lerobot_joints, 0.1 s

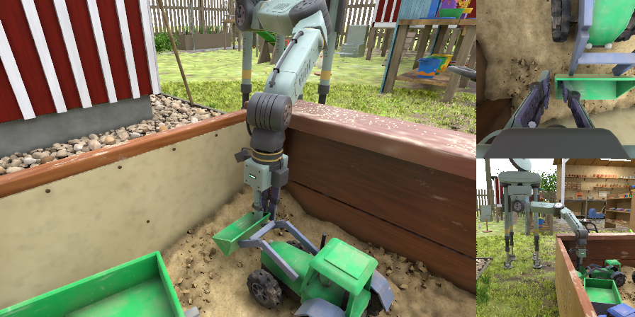R joints -71 90 121 60 -108 -63 -74, 678 445 205, 0 -1 -100, 100 -1 0, 20. Torso joints 206. Camera 1067 748 602, -63 -62 -46, -70 71 0
{"j1.pos": -70.9, "j2.pos": 89.8, "j3.pos": 121.3, "j4.pos": 59.7, "j5.pos": -107.6, "j6.pos": -63.3, "j7.pos": -74.2, "grip.pos": 17, "t1.pos": 205.9}

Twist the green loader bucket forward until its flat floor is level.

{"j1.pos": -68.6, "j2.pos": 84.9, "j3.pos": 116.4, "j4.pos": 46.8, "j5.pos": -114.0, "j6.pos": -71.6, "j7.pos": -62.7, "grip.pos": 17, "t1.pos": 205.9}
